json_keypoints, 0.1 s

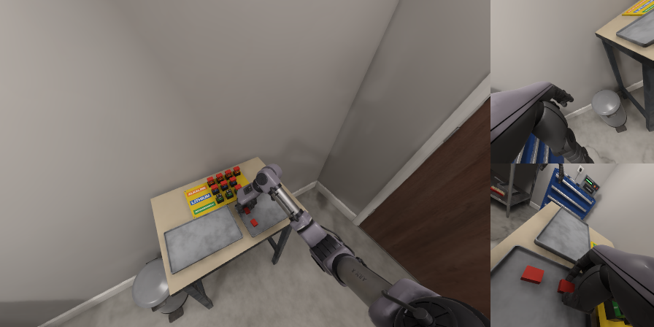R 527 -330 19, 0 1 -100, 44 90 1, 8, tips 15 29 124, 22 60 126, 5 43 73, -11 40 65, -27 38 59. L 414 301 58, 0 0 -100, -100 0 0, 96, tips 15 12 123, 26 -105 124, 5 -106 125, -16 -106 122, -40 -102 103. Base. Head -41 45. Camera 221 -54 722, 53 -47 -70, -66 -75 0
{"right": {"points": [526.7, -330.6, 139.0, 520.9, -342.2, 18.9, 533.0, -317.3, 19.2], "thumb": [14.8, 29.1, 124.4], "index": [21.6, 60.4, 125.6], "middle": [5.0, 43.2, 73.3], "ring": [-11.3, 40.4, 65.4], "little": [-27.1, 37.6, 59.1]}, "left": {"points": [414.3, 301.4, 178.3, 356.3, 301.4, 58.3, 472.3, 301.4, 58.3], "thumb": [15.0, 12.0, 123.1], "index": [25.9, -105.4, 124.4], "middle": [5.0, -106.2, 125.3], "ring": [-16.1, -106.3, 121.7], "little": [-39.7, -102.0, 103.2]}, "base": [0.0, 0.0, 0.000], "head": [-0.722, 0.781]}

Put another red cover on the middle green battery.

{"right": {"points": [528.1, -330.5, 144.0, 523.7, -338.5, 24.0, 533.1, -320.8, 24.1], "thumb": [15.8, 40.8, 120.8], "index": [20.7, 50.0, 121.3], "middle": [5.0, 43.2, 70.9], "ring": [-11.3, 40.4, 62.8], "little": [-27.0, 37.6, 56.1]}, "left": {"points": [414.2, 301.5, 178.4, 356.3, 301.4, 58.4, 472.3, 301.5, 58.4]}, "base": [-0.1, -0.1, 0.000]}
